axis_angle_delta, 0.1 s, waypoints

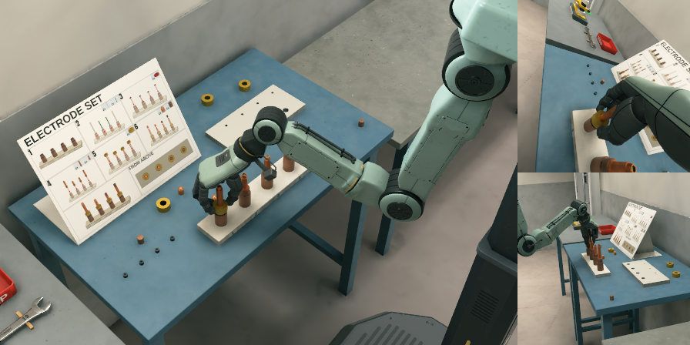R 520 241 89, 0 0 -100, 69 72 0, 25, tips 12 33 148, 33 78 150, 7 77 149, -14 52 67. Base. Camera -243 1038 1402, 42 -53 -74, -78 -63 0

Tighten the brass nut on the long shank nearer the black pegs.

position: -0.1 0.1 0.0; rotation: -0.35 0.10 -0.93 0.5; gripper: 2.7; thumb: 0.1 0.0 0.0; index: 0.0 0.1 0.0; middle: 0.1 0.2 0.0; ring: 0.0 -0.1 0.1
base: 0.0 0.0 0.1
